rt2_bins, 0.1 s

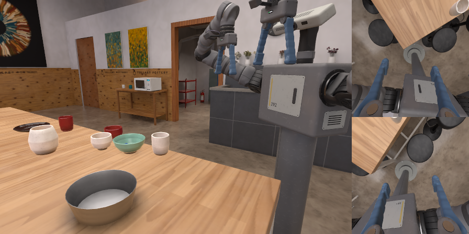R 301 -158 351, 0 0 -100, 0 -100 0, 124. L 306 148 388, 0 0 -100, 0 -100 0, 124. Camera 766 686 367, -25 -94 -24, -97 26 -1

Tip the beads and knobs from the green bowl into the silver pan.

0 128 128 128 128 128 128 0 136 124 126 126 128 130 0
